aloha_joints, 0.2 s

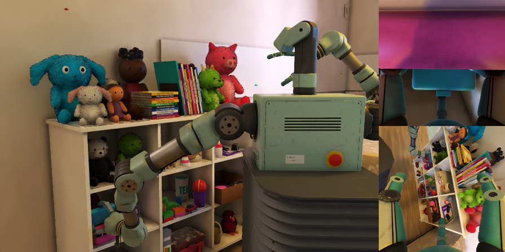R joints 96 31 -42 99 -94 95 -148, 439 -18 674, 6 85 -52, 92 15 35, 142, tips 0 -82 147, 71 41 147, -71 41 147. L joints 6 64 -68 69 -21 -89 124, 344 725 86, 66 75 -2, -66 56 -50, 89, tips 0 53 147, 45 -27 147, -46 -26 146. Torso joints 29. Camera -971 277 657, 99 6 -14, 6 -100 -1
[0.098, 1.114, -1.189, 1.197, -0.359, -1.557, 2.166, 0.63, 0.000, 0.053, 0.147, 0.045, -0.027, 0.147, -0.046, -0.026, 0.146, 1.676, 0.545, -0.741, 1.732, -1.638, 1.666, -2.589, 1.00, 0.000, -0.082, 0.147, 0.071, 0.041, 0.147, -0.071, 0.041, 0.147, 0.029]

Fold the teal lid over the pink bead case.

[0.124, 1.223, -1.254, 1.374, -0.260, -1.492, 2.087, 0.59, 0.000, 0.053, 0.147, 0.046, -0.027, 0.147, -0.039, -0.022, 0.146, 1.680, 0.544, -0.741, 1.727, -1.636, 1.669, -2.591, 1.00, 0.000, -0.082, 0.147, 0.071, 0.041, 0.147, -0.071, 0.041, 0.147, 0.027]
